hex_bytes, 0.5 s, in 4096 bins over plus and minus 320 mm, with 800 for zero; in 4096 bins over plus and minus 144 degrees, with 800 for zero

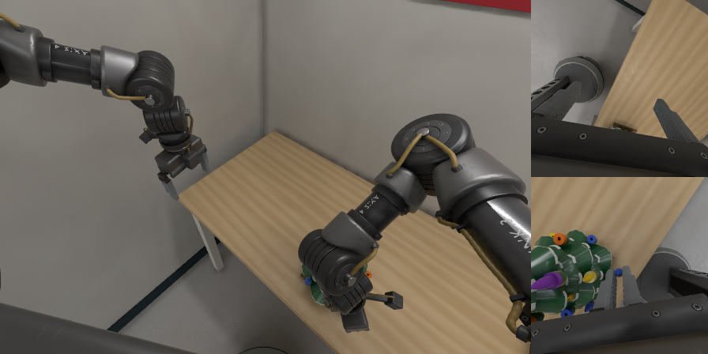R 214 635 140, 35 94 1, 3 0 -100, 11. L -206 476 421, 0 100 0, 52 0 85, 110. Base. Camera 813, 0 74 67, 100 0 0

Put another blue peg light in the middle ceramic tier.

6A95997518267FE7A0ED5800800800800800800000800800800
